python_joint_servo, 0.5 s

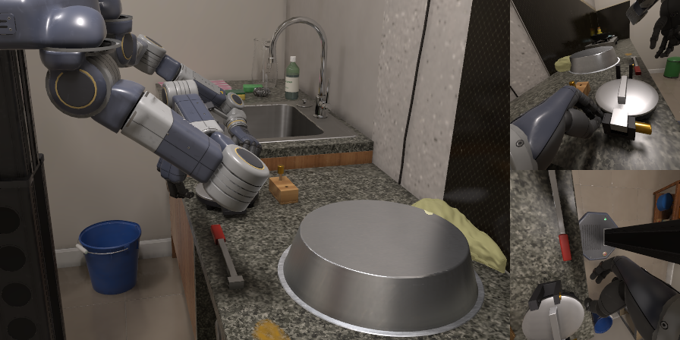R joints 7 57 -89 115 59 -92 -125, 270 79 112, 37 61 -70, -55 -47 -69, 38, tips 15 20 124, 24 73 126, 6 73 125, -10 40 66, -21 39 60. L joints 71 75 -120 56 -24 75 92, 412 328 44, -25 -47 -85, -56 78 -27, 0, tips 16 -43 122, 24 -51 126, 5 -49 125, -10 -41 60, -22 -40 55. Torso joints 640. Base. Camera 214 -1151 617, 15 92 -36, 99 -16 1
right.servo_j([0.128, 0.996, -1.555, 2.007, 1.028, -1.606, -2.190])
right.gripper.move(0.038)
right.move_thumb(0.015, 0.020, 0.124)
right.move_index(0.024, 0.073, 0.126)
right.move_middle(0.006, 0.073, 0.125)
right.move_ring(-0.010, 0.040, 0.066)
right.move_little(-0.021, 0.039, 0.060)
left.servo_j([1.231, 1.302, -2.103, 0.983, -0.416, 1.303, 1.606])
left.gripper.move(0.000)
left.move_thumb(0.016, -0.043, 0.122)
left.move_index(0.024, -0.051, 0.126)
left.move_middle(0.005, -0.049, 0.125)
left.move_ring(-0.010, -0.041, 0.060)
left.move_little(-0.022, -0.040, 0.055)
torso.move(0.640)
base.move(0.000, 0.000, 0.000)

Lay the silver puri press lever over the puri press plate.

right.servo_j([0.545, 0.931, -1.461, 1.814, 1.518, -1.726, -2.404])
right.move_thumb(0.014, 0.020, 0.124)
right.move_ring(-0.010, 0.041, 0.065)
right.move_little(-0.021, 0.039, 0.059)
left.servo_j([1.229, 1.301, -2.103, 0.979, -0.416, 1.305, 1.605])
left.move_thumb(0.015, -0.043, 0.122)
left.move_index(0.024, -0.049, 0.125)
left.move_middle(0.005, -0.050, 0.124)
left.move_little(-0.021, -0.040, 0.054)
